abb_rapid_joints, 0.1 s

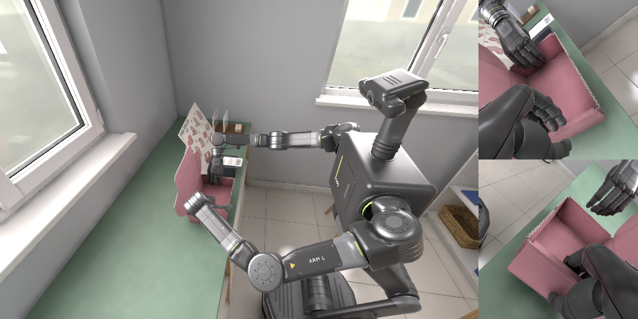R joints 61 30 -44 46 88 -89 -89, 564 -259 805, 0 0 -100, -6 100 0, 7, tips 15 40 123, 22 62 125, 4 61 123, -13 61 120, -27 64 109. L joints 65 13 -57 62 81 -73 -51, 552 -4 839, 0 0 -100, -5 100 0, 18, tips 15 -30 124, 21 -63 125, 4 -63 126, -12 -64 122, -28 -67 109. Torso joints 276. Base. Camera 378 580 1611, 8 -79 -61, -99 -13 3
T_ROB_R: MoveAbsJ [61.4,29.9,-44.2,46.5,88.3,-88.8,-88.6], vmax, fine, tool0;
T_ROB_R: g_MoveTo 6.5;
T_ROB_R: Set_thumb [14.9,39.9,123.2];
T_ROB_R: Set_index [21.7,61.9,124.5];
T_ROB_R: Set_middle [4.2,60.9,123.3];
T_ROB_R: Set_ring [-12.7,61.1,120.1];
T_ROB_R: Set_little [-27.5,64.5,108.7];
T_ROB_L: MoveAbsJ [64.5,12.8,-57.3,62.4,81.2,-72.7,-51.0], vmax, fine, tool0;
T_ROB_L: g_MoveTo 18.2;
T_ROB_L: Set_thumb [14.8,-30.2,124.2];
T_ROB_L: Set_index [21.1,-63.3,125.3];
T_ROB_L: Set_middle [4.4,-63.3,125.7];
T_ROB_L: Set_ring [-12.2,-64.2,121.6];
T_ROB_L: Set_little [-27.5,-66.7,109.0];
Set_torso [276.5];
Set_base [0.0,0.0,0.0];

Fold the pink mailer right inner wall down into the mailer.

T_ROB_R: MoveAbsJ [60.7,28.1,-44.4,42.5,87.6,-87.4,-92.1], vmax, fine, tool0;
T_ROB_R: g_MoveTo 0.0;
T_ROB_R: Set_thumb [14.8,44.4,121.9];
T_ROB_R: Set_index [21.7,59.0,123.6];
T_ROB_R: Set_middle [5.0,59.1,122.5];
T_ROB_R: Set_ring [-12.7,62.1,120.1];
T_ROB_R: Set_little [-27.5,64.6,108.6];
T_ROB_L: g_MoveTo 18.6;
T_ROB_L: Set_thumb [14.8,-29.6,124.8];
T_ROB_L: Set_index [21.1,-63.5,125.3];
T_ROB_L: Set_ring [-12.2,-64.2,121.7];
T_ROB_L: Set_little [-27.6,-66.5,108.9];
Set_base [0.1,0.1,0.0];
